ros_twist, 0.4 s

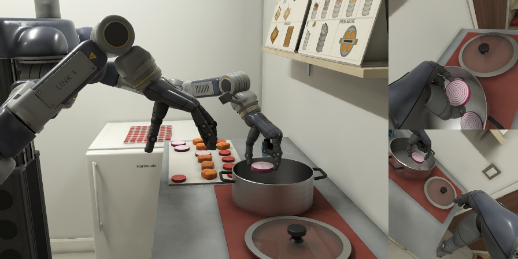R 358 -334 271, 0 0 -100, 99 17 0, 96, tips 15 -12 123, 21 106 124, 4 106 125, -13 107 122, -28 104 102. L 581 -76 132, -11 -14 -98, -81 58 0, 39, tips 15 -10 124, 15 -83 125, 6 -44 67, -10 -41 60, -21 -40 55. Base. Camera 358 -1072 490, 4 97 -25, 100 -5 -2

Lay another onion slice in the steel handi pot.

right_twist: {linear: {x: 0.000, y: 0.001, z: 0.000}, angular: {x: 0.00, y: 0.00, z: 0.00}}
right_gripper: {position: 0.096}
right_thumb: {thumb_x: 0.000, thumb_y: 0.000, thumb_z: 0.000}
right_index: {index_x: 0.000, index_y: 0.000, index_z: 0.000}
right_middle: {middle_x: 0.000, middle_y: 0.000, middle_z: 0.000}
right_ring: {ring_x: 0.000, ring_y: 0.000, ring_z: 0.000}
right_little: {little_x: 0.000, little_y: 0.000, little_z: 0.000}
left_twist: {linear: {x: 0.003, y: -0.016, z: 0.000}, angular: {x: 0.00, y: 0.00, z: 0.00}}
left_gripper: {position: 0.023}
left_thumb: {thumb_x: 0.000, thumb_y: 0.000, thumb_z: 0.000}
left_index: {index_x: 0.000, index_y: 0.000, index_z: 0.000}
left_middle: {middle_x: 0.000, middle_y: 0.000, middle_z: 0.000}
left_ring: {ring_x: 0.000, ring_y: 0.000, ring_z: 0.000}
left_little: {little_x: 0.000, little_y: 0.000, little_z: 0.000}
cmd_vel: {linear: {x: 0.000, y: 0.000}, angular: {z: 0.000}}
